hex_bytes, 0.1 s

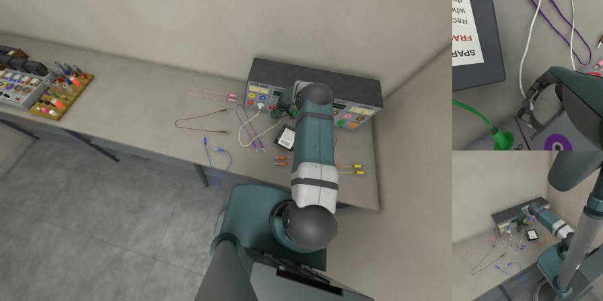R 349 886 634, 64 72 28, -76 64 10, 0, tips 18 35 106, 19 54 107, 6 43 73. Base. Camera 1778, 0 91 41, 100 0 0

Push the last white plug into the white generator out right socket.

800800800800800800FF180081A7F28027E37F0800800800800800800
